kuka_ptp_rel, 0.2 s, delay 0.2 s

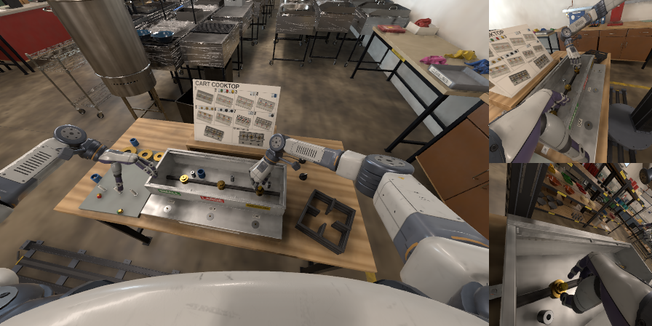R joints 63 25 -88 69 108 -71 -94, 500 -71 877, 1 0 -100, -62 79 -1, 17, tips 15 24 124, 15 69 126, 7 44 73, -10 42 63, -22 40 58. L joints 38 67 -43 77 119 -87 -52, 442 391 1012, -44 -23 -87, -47 88 0, 96, tips 15 12 123, 21 -106 124, 4 -106 125, -13 -107 122, -28 -104 102. Torso joints 820. Base. Head 0 52. Camera 126 0 1524, 62 0 -79, 0 -100 0

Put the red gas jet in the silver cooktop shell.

R: PTP_REL {A1 2.15, A2 -0.66, A3 0.51, A4 3.83, A5 -1.81, A6 4.25, A7 8.58}
R: GRIP(17.2)
R: SET_ring({ring_x 0.0, ring_y -0.8, ring_z 1.4})
L: PTP_REL {A1 -0.17, A2 0.06, A3 -0.02, A4 0.24, A5 -0.02, A6 0.24, A7 0.04}
SET_torso({t1 1.4})
